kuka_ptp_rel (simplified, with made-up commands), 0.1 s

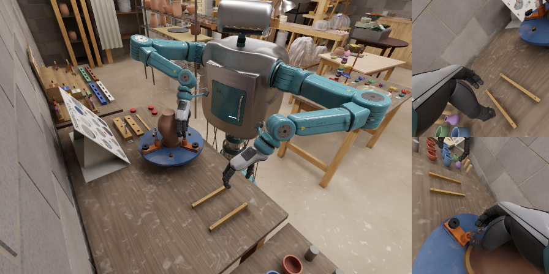R joints 110 28 -108 131 51 -68 88, 406 -28 167, 0 0 -100, 89 46 0, 29, tips 15 25 124, 24 69 125, 7 69 125. L joints 111 76 -109 120 73 -48 28, 477 300 172, 0 -1 -100, -92 39 0, 64, tips 15 -7 124, 24 -86 126, 6 -86 126. Torso joints 292. Base. Camera 910 509 706, -61 -50 -61, -65 76 3

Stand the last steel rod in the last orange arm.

R: PTP_REL {A1 1.16, A2 0.30, A3 1.09, A4 0.09, A5 2.05, A6 -0.23, A7 -0.82}
R: GRIP(36.0)
L: GRIP(63.8)
